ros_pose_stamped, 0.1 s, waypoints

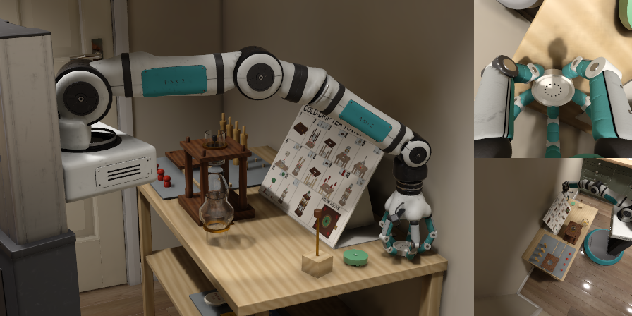R 711 -329 18, 7 2 -100, 53 85 6, 51, tips 0 -33 145, 32 -10 145, 20 27 145, -20 27 145, -32 -10 145. Base. Camera -487 -1212 715, 58 75 -31, 79 -61 0
pose: {position: {x: 0.7108, y: -0.3286, z: 0.0185}, orientation: {x: 0.276, y: 0.961, z: 0.021, w: 0.028}}
gripper: {position: 0.0508}
thumb: {thumb_x: 0.0000, thumb_y: -0.0329, thumb_z: 0.1449}
index: {index_x: 0.0315, index_y: -0.0101, index_z: 0.1447}
middle: {middle_x: 0.0198, middle_y: 0.0271, middle_z: 0.1445}
ring: {ring_x: -0.0197, ring_y: 0.0274, ring_z: 0.1446}
little: {little_x: -0.0316, little_y: -0.0103, little_z: 0.1447}
base: {forward: 0.0000, left: 0.0000, turn_left: 0.000}

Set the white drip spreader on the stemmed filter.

pose: {position: {x: 0.7103, y: -0.3280, z: 0.0271}, orientation: {x: 0.276, y: 0.961, z: 0.019, w: 0.033}}
gripper: {position: 0.0365}
thumb: {thumb_x: 0.0000, thumb_y: -0.0094, thumb_z: 0.1333}
index: {index_x: 0.0005, index_y: -0.0001, index_z: 0.1272}
middle: {middle_x: 0.0008, middle_y: 0.0011, middle_z: 0.1275}
ring: {ring_x: -0.0007, ring_y: 0.0004, ring_z: 0.1276}
little: {little_x: -0.0001, little_y: -0.0003, little_z: 0.1272}
base: {forward: -0.0004, left: -0.0005, turn_left: 0.000}
